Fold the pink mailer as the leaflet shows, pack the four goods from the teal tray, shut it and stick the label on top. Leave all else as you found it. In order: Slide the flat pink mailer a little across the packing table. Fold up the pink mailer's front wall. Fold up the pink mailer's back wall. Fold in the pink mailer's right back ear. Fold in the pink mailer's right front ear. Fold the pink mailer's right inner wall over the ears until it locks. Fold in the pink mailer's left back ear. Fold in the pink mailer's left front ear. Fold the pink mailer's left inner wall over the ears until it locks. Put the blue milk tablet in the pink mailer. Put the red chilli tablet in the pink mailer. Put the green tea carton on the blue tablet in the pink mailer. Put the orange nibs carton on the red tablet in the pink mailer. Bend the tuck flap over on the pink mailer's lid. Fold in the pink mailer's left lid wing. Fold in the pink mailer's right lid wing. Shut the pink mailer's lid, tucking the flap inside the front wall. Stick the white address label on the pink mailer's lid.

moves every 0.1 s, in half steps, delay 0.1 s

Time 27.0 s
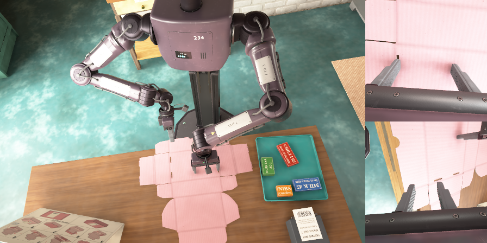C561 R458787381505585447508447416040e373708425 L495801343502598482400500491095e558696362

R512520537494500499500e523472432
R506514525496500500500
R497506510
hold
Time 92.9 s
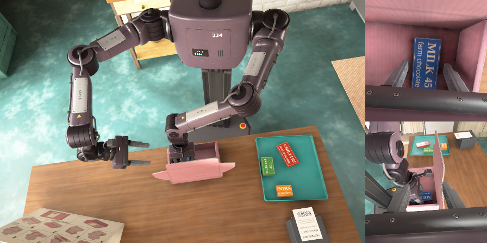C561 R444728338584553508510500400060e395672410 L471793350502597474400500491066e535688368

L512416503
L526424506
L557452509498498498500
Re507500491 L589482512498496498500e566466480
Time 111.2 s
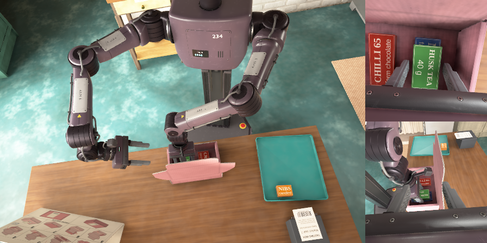C561 R444728338584553508510500400060e395673410 L471794350503597475400500491064e533690368

L504486502
L504464502
L502442502
L502422502
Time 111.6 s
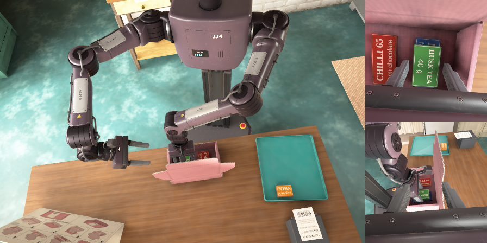C561 R444728338584553508510500400060e395673410 L471789350503597475400500491064e535686367

L522426504500498500497
Re507500491 L556444507498494500500e546458482
L583468511498492500500e562452481
L603488513500490500500e572464482
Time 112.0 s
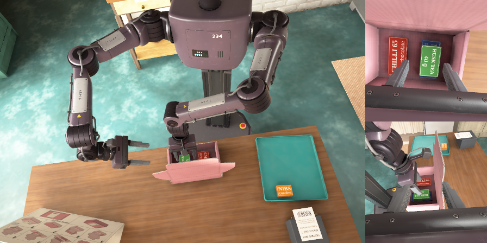C561 R444728338584553508510500400060e395673410 L478775351503596474401500488064e545676364

L611500514500490500500e580480485
L611502514498488498500
L609500514498488498500
L609502516500490500497
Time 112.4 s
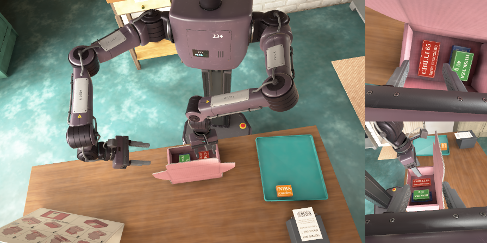C561 R445728338584553508510500400060e395673410 L502775354505596473402500480061e564672361

L609500516500490500500
L611500514498488498500e585488514
L611502512498488498500
L610502508500486500500
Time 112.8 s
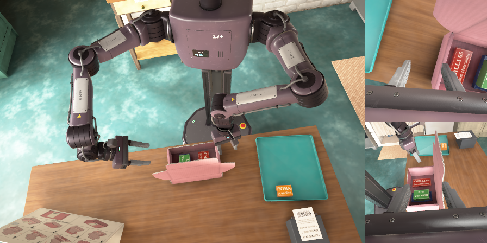C561 R445729338584553508510500400060e395673410 L529775357508596473404500471058e585670364

L605504493500476500500e595514533
L603508475500464500500e583516536
L588512458500454500500
L569514444500450500500
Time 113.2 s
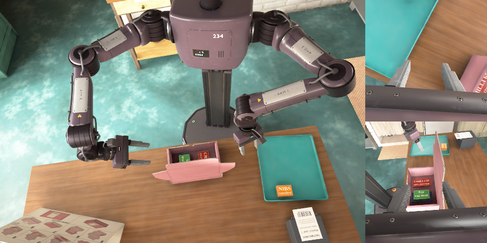C561 R445728338584553508510500400060e395673410 L549777353513596475413499451058e604673372

L556512437500448500500
L548512436500446500500
L546512436500446500500
L546512438500448502500
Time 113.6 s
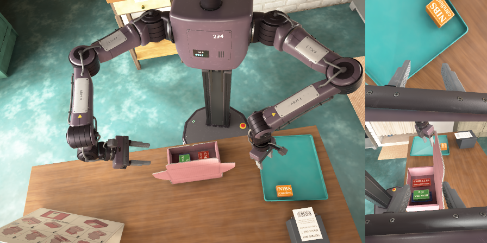C561 R445729338584553508510500400060e395673410 L562780337523596484443500418058e605675372

L546512438500448502500e477508486
L546512438502448502500e470512481
L544514438500448500500
L541522441500450500500
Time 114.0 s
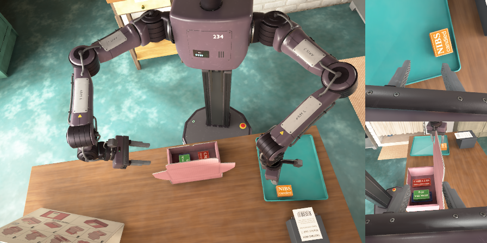C561 R445728338584553508510500400060e395673410 L571783324525597494475500403058e601678369

L532530455500462502500
L518536474500478502500
L509530491498490500500
L504512498
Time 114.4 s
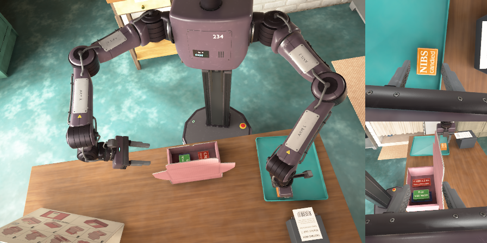C561 R445729338584553508510500400060e395673410 L577791316525597501500501400058e595684367

L502500502
hold
hold
L502510502
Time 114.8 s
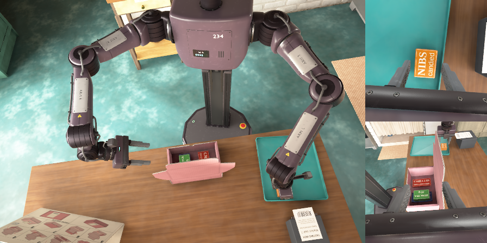C561 R445728338584553508510500400060e395673410 L577791316526597500500500400058e595684367

L504522500
L504528502
L502524504500500500497
L500514504
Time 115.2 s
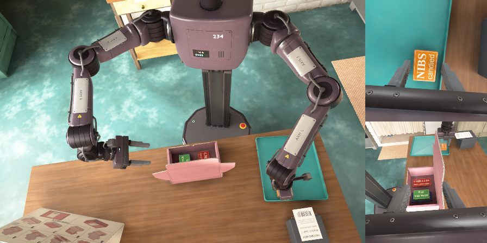C561 R445728338584553508510500400060e395673410 L577796315526597500500500400058e594688367

L500504502
hold
L502498502500500500496
hold
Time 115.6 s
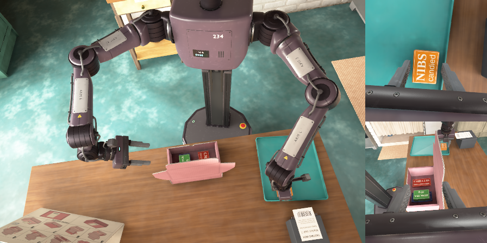C561 R445728338584553508510500400060e395673410 L577798315526597500500500400058e593688366

hold
L500498504500500500497
hold
L502498502500500500497
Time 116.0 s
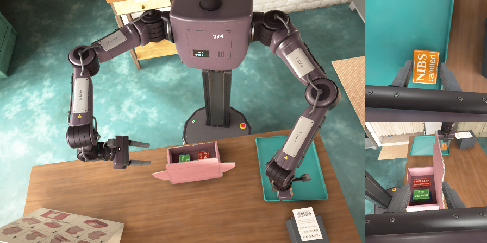C561 R445728338584553508510500400060e395673410 L577798315526597500500500400051e593688366

L502498502
L500498502500500500497
hold
L502498502500500500497
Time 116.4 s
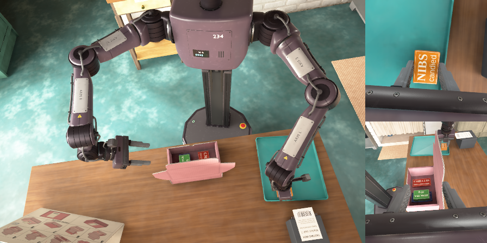C561 R445728338584553508510500400060e395673410 L577798315526597500500500400045e593688366

hold
hold
L500494504
L500478504
L500458502
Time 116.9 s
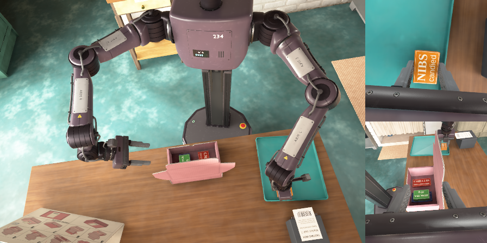C561 R445728338584553508510500400060e395673410 L577796315526597500500500400044e594687367

L497440508500506500500
L492432519500514500500e520456506
L478444538498526500500
L465462555498540498500
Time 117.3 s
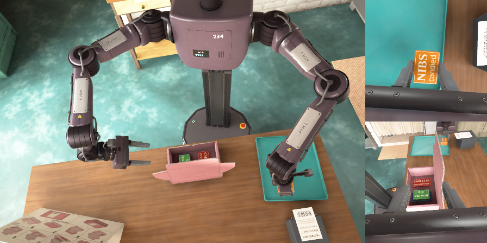C561 R445728338584553508510500400060e395673410 L574782321526597495485499401044e600678369

L460476563500548498500
L458486563500550498500
L458490565500552498500
L456490566500552500500
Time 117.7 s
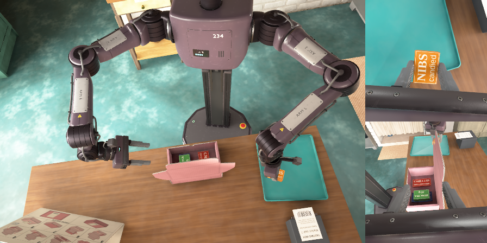C561 R445728338584553508510500400060e395673410 L564779335523596485448499414044e605675372

L456490566500550500500
L456490564500550498500e498488500
L454490564500550498500e490488495
L450490562500550500500e487492493
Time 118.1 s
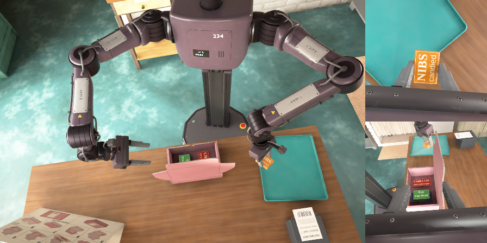C561 R445728338584553508510500400060e395673410 L554777348517596477420500440044e605673373

L441492555500548500500e469494483
L427492548500544500500
L413494530500536500500
L402496513502528500500
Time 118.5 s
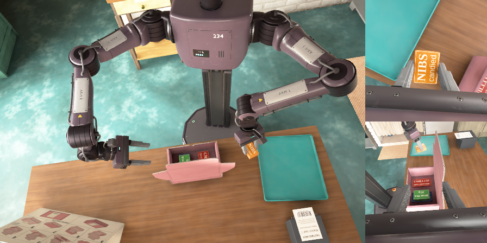C561 R445728338584553508510500400060e395673410 L539776356510596473406500466044e595672368

L398496501502522500500
L398498493502516500500
R504498504 L398498491502514502500e409504482
L399498489502514502500e413504488
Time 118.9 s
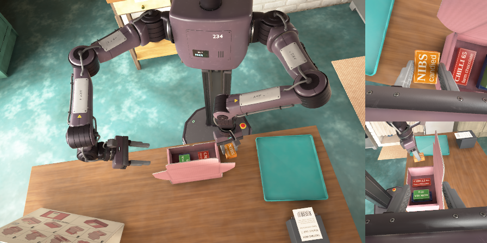C561 R444729338584553508510500400060e395673410 L516776355506596474402500479044e575673362

L401498489502514502500e412506494
L406500492502514502500
L428504492500512502500
L456510494500506500500
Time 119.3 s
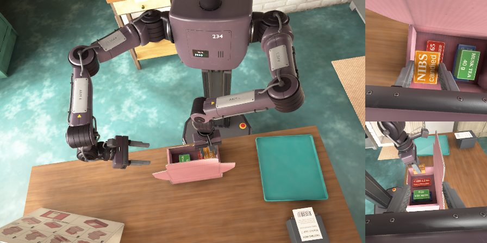C561 R444729338584553508510500400060e395673410 L496776353503597474401500489044e559675361

L482508498
L498502502500502502500
hold
hold
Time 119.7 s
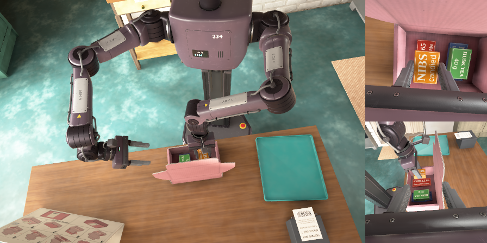C561 R445728338584553508510500400060e395673410 L493778352502597474400500491044e556676361

hold
hold
R504498502500500500491 L502518502
L502538502
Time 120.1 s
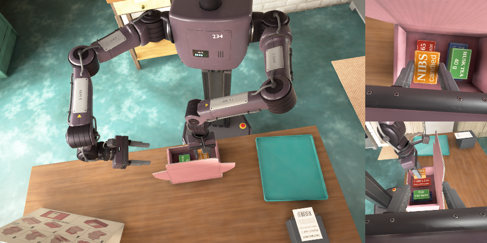C561 R444728338584553508510500400060e395673410 L493780352502597475400500491044e556677361

L504552502
R504498504 L504554502
L504542502
L502528502
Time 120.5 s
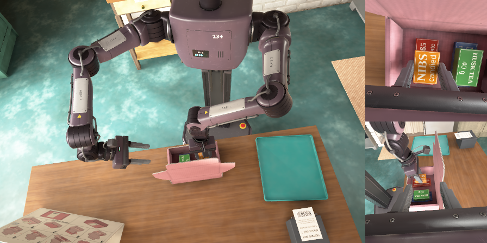C561 R444728338584553508510500400051e395673410 L493790352502597474400500491044e554684362

L502520502
L502516502500500500515
L504510502
hold
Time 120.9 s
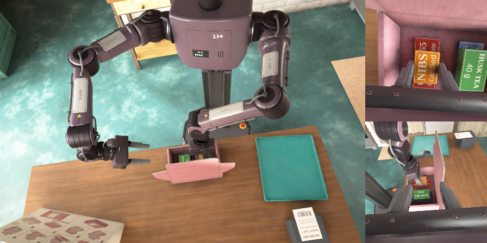C561 R444728338584553508510500400051e395673410 L493794352502597475400500491044e553686362

hold
hold
hold
R506500501 L502494502
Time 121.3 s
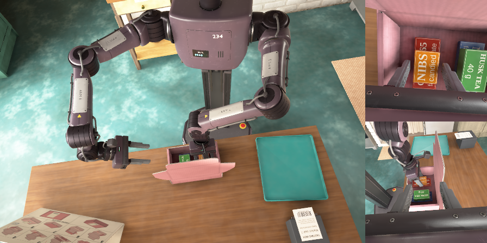C561 R444728338584553508510500400051e395673410 L494794352502597475400500491059e553686362

R517506491 L502476502
R530512479498500500500 L502454502
R543520470 L504432500e508458497
R553524469498502500500 L508420501500498502500e518452498
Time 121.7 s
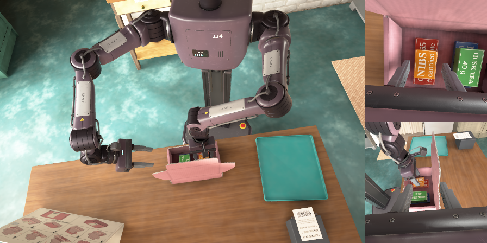C561 R451732332585553508510499400051e398675406 L494782352502597474400500491059e555680361

R558526481 L530428505499488512500e556458497
R554528497 L553442509498478524500e602470499
R548526504 L575458511497472534500
R540518506 L585470512494468540500
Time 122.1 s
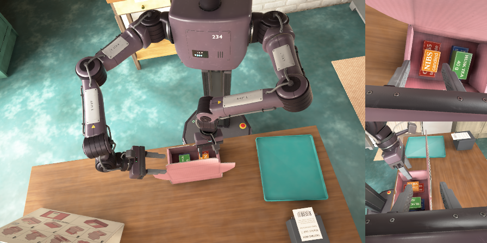C561 R461737331585553507509498400051e400682404 L503772353490596472404483477059e576673362

R524510506 L589478512496466540500
R508502505498500500500 L585476510497468538500
L570480508497472532500
R500498504500500500460 L551484509498480524500
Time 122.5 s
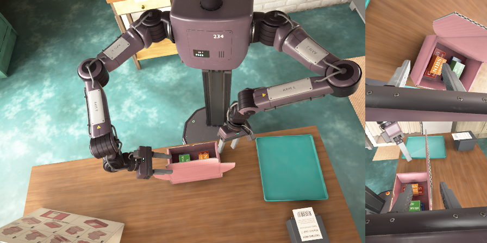C561 R464739331585553507509498400051e400683404 L523766355470588464422456455059e611677376

R498498502500500500460 L528490504499490512500
R498500502500500500460 L508498501500496504500
hold
R500500502500500500460 L498500500
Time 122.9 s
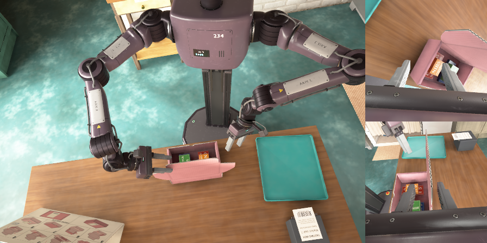C561 R463739331585553507509498400026e400683404 L525766355468587463426453453059e618678382

hold
hold
hold
hold
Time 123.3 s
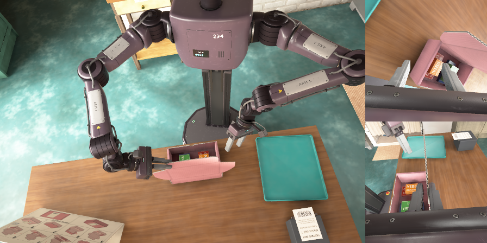C561 R464739331585553507509498400003e400683404 L525766356468587463426453453059e618678382

hold
hold
hold
R499500508484500499500 L502498500502496502500
R499502514468500497500 L504494496503490506500
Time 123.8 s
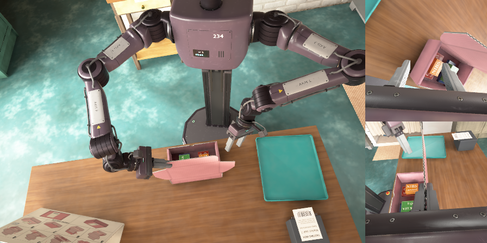C561 R464739331585553505510493401002e398684406 L525766355468587463426452452059e618678383

R498504518456500496500 L507492493507484511500
R498504518446500495500 L509490491509478515500
R498508518442502495500 L511490487511476517500
R499508514440502495500 L513492487511476517500
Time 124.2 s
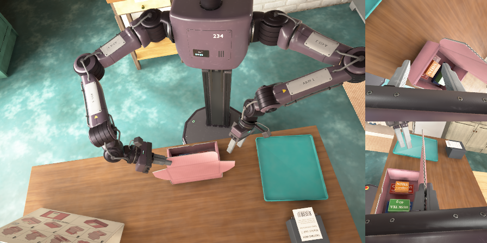C561 R463740334586549489509463408002e388690421 L526764353465586463438449441059e623679387

R501510512440502495500 L511492485511476515500e513498515
R501512512442500495500 L511490485511476515500e511496515
R501512512442500495500 L511490485511476517500e515498517
R499514512442500495500 L513490487511474517500e516506520
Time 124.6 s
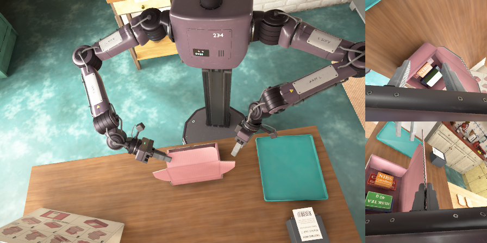C561 R463742337588534467506423436002e384695434 L529762349461585464459449425059e626679392

R501514510442500495500 L511488487511474517500e513504517
R501514508442500495500 L511490487511476517500
R501514506442500495500e506524505 L511490485509476515500
R502514504442500495500e509526495 L513490487511476515500
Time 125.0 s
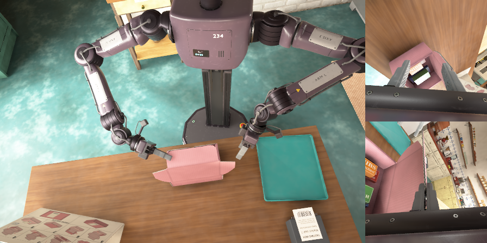C561 R463746339589514457503404474002e383699439 L531760346458582462481451415059e629680396

R502514504442502495500 L513490487511476517500
R500514502442502495500 L511490487511476517500
R500514500442502495500 L511490487511476517500
R502514498442500495500 L511490485511476515500
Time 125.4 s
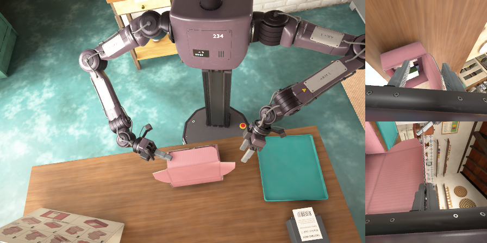C561 R463749339589494456499401511002e387708436 L534758343455580461500457410059e632681400

R502512498450500496500 L512490481511476517500
R502508498464502497500 L512488475509476517500
R502500500492502499500 L513488465507478517500
R502490504518500502500 L510488457505482516500
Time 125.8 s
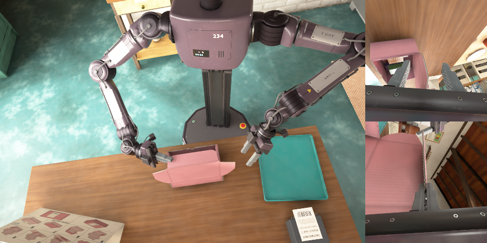C561 R463752338589479460496409540002e392716433 L536756337452577459522465409059e633681403

R499484506538500503500 L507492446501488512500
R499482506548502504500 L501494442499494508500
R499484506550500504500 L491500445497498506500
R500484504552500505500 L478506452495498506500e474498455
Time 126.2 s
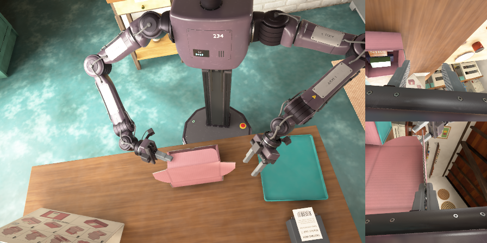C561 R463749339589494455499401511002e386706438 L537755325449574456532469411059e630681398

R500482502552500505500 L468514471
R500482500550498504500 L463516489
R500484500542498504500 L468514499
R500488502532500503500 L480510502500500500500
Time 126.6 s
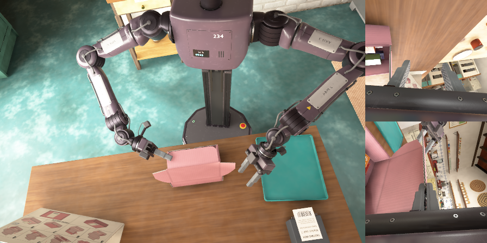C561 R463745339589515457503404472002e383699439 L530758319448572454533468411059e625682390

R500492502518500502500 L490504503
hold
hold
hold
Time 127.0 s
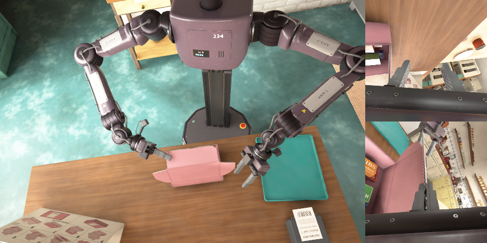C561 R463744339589521459504408461002e383697439 L528759319448572454533468411059e624682389

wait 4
L486498505490500501500
L473498510480502504500
R500496504 L477502528485506507500
L488504543497508510500
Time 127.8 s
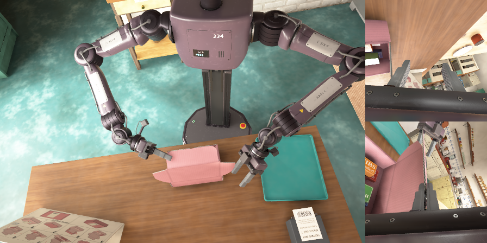C561 R463744339589521459504408461002e383697439 L524759320446567449533461414059e625684390

L491508553505510514500
L489510553509514517500
L482510547510516519500
R500498498 L471510538512520523500
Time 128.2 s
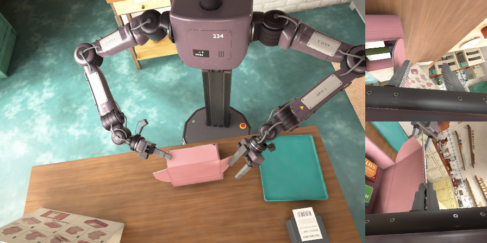C561 R463744339590521461504408461002e383697439 L521761332433561458529470409058e628686394

L459508528514522523500e482506476
L450508518512522519500
L447506507511520517500
L448504497511518513460
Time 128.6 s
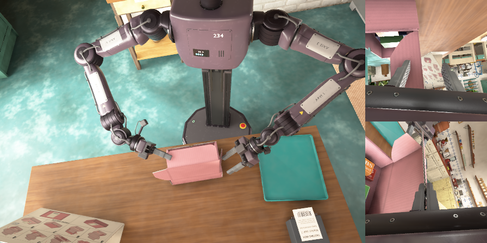C561 R463744339590521461504408461002e383697438 L512763335420554473519481404059e623688389

L453500490509516509460
L459496486506512505460
L469496489504506502500
L476496494502502502460
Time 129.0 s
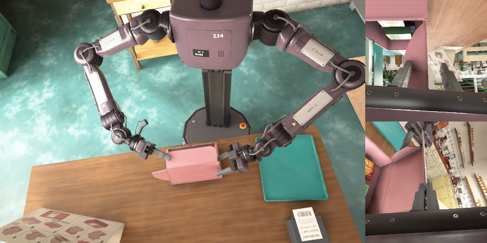C561 R462744338589521458503408461002e383697439 L503764333415550486509488401038e616690382

L488496497500500502469
hold
hold
hold
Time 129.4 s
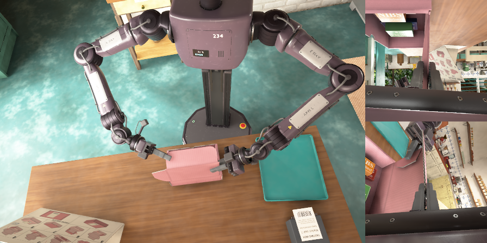C561 R462744339589521459504408462002e383697439 L501764333414550487508489401007e615691381

hold
hold
hold
R504500504500500500540
R504500504500500500540
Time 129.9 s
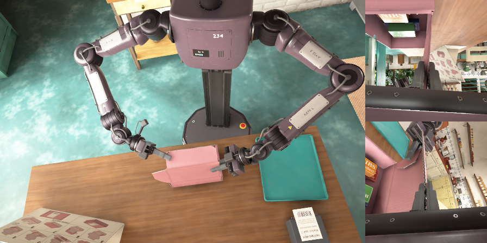C561 R462744338589521459504408462002e383697439 L501764333414550488508489401007e615691380

R504500504500500500540
R502500502500500500540
R500498502500500500537
hold
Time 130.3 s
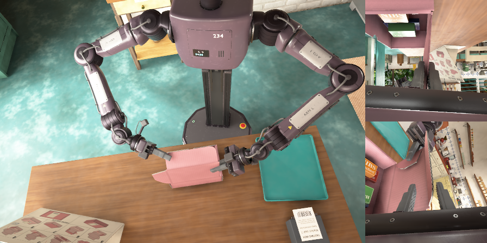C561 R463744339589521459504408461042e383697439 L501764332414550487509489401007e615691380

hold
hold
hold
hold
R493496507
